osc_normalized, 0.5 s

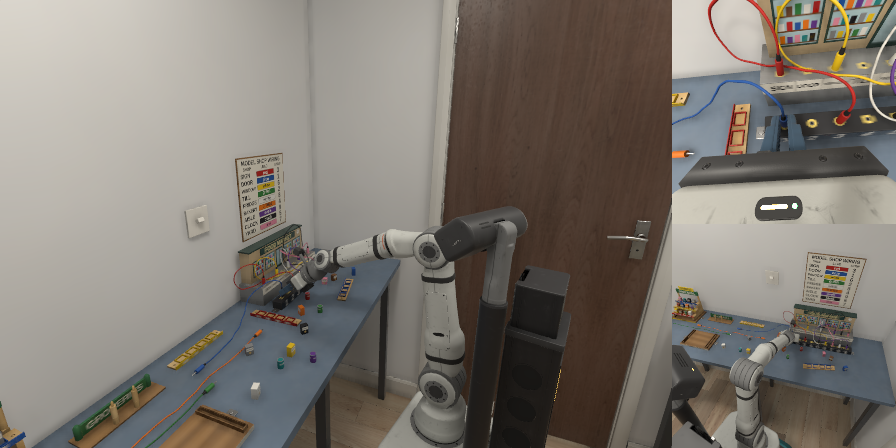R 628 74 60, 75 21 -63, 26 -97 -1, 10. Base. Camera -205 836 622, 59 -76 -27, -79 -61 -1

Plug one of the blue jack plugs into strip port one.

[0.007, 0.003, -0.101, -0.009, 0.039, 0.000, 0.99, 0.000, 0.000, 0.000]
